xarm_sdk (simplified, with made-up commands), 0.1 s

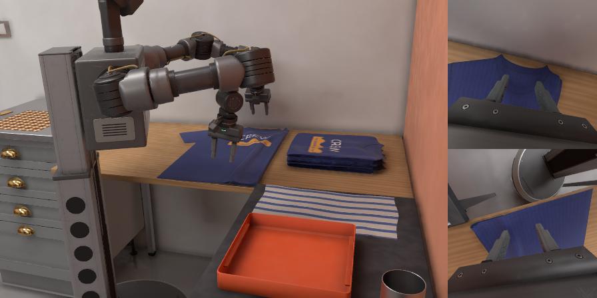R 379 -22 97, -13 12 -98, -89 42 17, 55. L 624 532 101, 17 38 -91, 91 -42 0, 55. Base. Camera 222 -1460 628, 11 94 -33, 99 -12 -4
right.set_servo_cartesian([378.8, -21.6, 97.4, 170.4, 3.0, -115.4])
right.set_gripper_position(427)
left.set_servo_cartesian([623.7, 532.1, 100.9, -179.9, -24.6, 65.0])
left.set_gripper_position(423)
base.move(0.0, 0.0, 0.0)

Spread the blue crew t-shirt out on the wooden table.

right.set_servo_cartesian([350.1, -8.2, 97.3, 172.0, 3.0, -115.3])
left.set_servo_cartesian([596.2, 544.9, 99.8, -180.1, -23.5, 65.6])
